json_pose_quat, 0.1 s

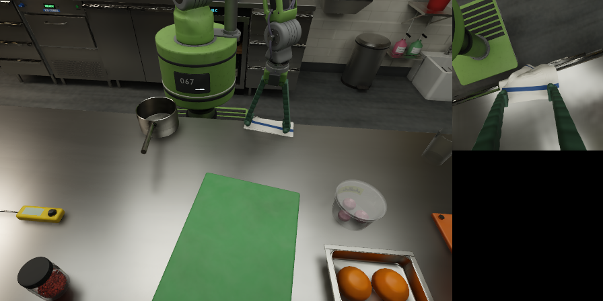R 387 305 18, 0 0 -100, 19 98 0, 116. Camera 1120 204 611, -70 -4 -71, -8 100 2
{"arm": {"position": [0.387, 0.305, 0.018], "rotation": [0.001, 0.096, 0.995, -0.001], "gripper": 0.116}}

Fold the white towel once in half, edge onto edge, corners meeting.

{"arm": {"position": [0.397, 0.303, 0.015], "rotation": [-0.002, 0.165, 0.986, -0.004]}}
